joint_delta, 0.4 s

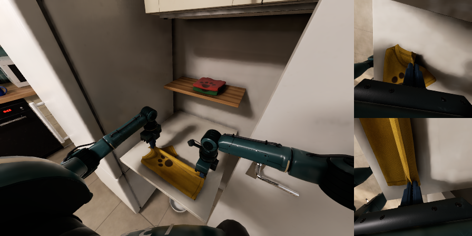R joints 77 8 -100 83 81 -77 -2, 422 34 924, -4 2 -100, 98 -18 -4, 3. L joints 35 39 -30 86 50 -104 100, 481 329 922, -5 0 -100, 98 -18 -5, 3. Torso joints 500. Base. Head 22 36. Camera 111 33 1444, 75 30 -59, 38 -93 0

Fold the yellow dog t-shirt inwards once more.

R531506504598492472591498 L472585501621573497562497 B500500500
